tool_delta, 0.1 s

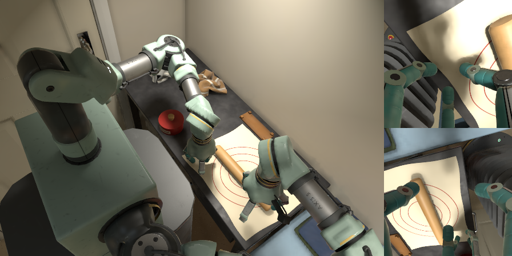R 181 730 301, -1 100 0, -99 0 17, 84, tips 0 -52 147, 43 25 147, -43 25 147. L 41 851 493, 0 100 0, 83 0 56, 36, tips 0 27 146, 23 -13 146, -22 -13 146. Base. Camera 1732, 1 80 60, 100 -2 0

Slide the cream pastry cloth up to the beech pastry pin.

R499508518500500484492t500505500i496497500m504497500 L500499500500500500501t500500500i501499500m499500500 B500500500
